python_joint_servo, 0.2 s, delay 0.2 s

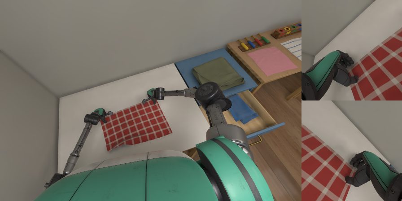R joints 75 28 -119 64 52 -25 62, 581 -162 815, -3 0 -100, 98 18 -3, 41, tips 15 19 124, 21 75 125, 4 75 125, -13 75 121, -28 77 109. L joints 30 27 -42 73 20 -52 34, 559 199 816, -4 0 -100, -100 0 4, 42, tips 15 -18 124, 21 -75 125, 4 -75 125, -12 -76 122, -27 -78 109. Torso joints 382. Base. Camera 45 -62 1714, 51 -8 -86, -30 -95 -9
right.servo_j([1.313, 0.484, -2.085, 1.120, 0.905, -0.433, 1.090])
right.gripper.move(0.041)
right.move_thumb(0.015, 0.019, 0.124)
right.move_index(0.021, 0.075, 0.125)
right.move_middle(0.004, 0.075, 0.125)
right.move_ring(-0.013, 0.075, 0.121)
right.move_little(-0.028, 0.077, 0.109)
left.servo_j([0.525, 0.477, -0.733, 1.274, 0.353, -0.900, 0.593])
left.gripper.move(0.042)
left.move_thumb(0.015, -0.018, 0.124)
left.move_index(0.021, -0.075, 0.125)
left.move_middle(0.004, -0.075, 0.125)
left.move_ring(-0.012, -0.076, 0.122)
left.move_little(-0.027, -0.078, 0.109)
torso.move(0.382)
base.move(0.000, 0.000, 0.000)

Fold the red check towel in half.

right.servo_j([1.278, 0.505, -2.048, 1.142, 0.740, -0.433, 1.203])
right.gripper.move(0.032)
right.move_thumb(0.015, 0.024, 0.124)
right.move_index(0.021, 0.071, 0.125)
right.move_middle(0.004, 0.071, 0.125)
right.move_ring(-0.013, 0.070, 0.121)
right.move_little(-0.027, 0.071, 0.109)
left.servo_j([0.497, 0.478, -0.731, 1.284, 0.290, -0.846, 0.633])
left.gripper.move(0.031)
left.move_thumb(0.015, -0.023, 0.124)
left.move_index(0.021, -0.070, 0.125)
left.move_middle(0.004, -0.070, 0.125)
left.move_ring(-0.012, -0.071, 0.122)
left.move_little(-0.027, -0.073, 0.109)
